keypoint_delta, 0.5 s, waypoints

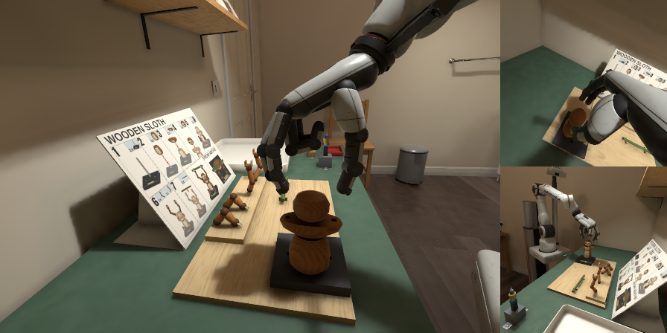R 87 158 340, -6 97 -24, -99 -1 17, 70, tips 21 20 177, 33 112 178, 9 113 178, -14 58 88, -31 55 82. Camera 360, -2 35 94, 100 6 0

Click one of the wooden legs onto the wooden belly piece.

R497488506475500501513499505t500511500i500490500m500489500r500500504l501500502
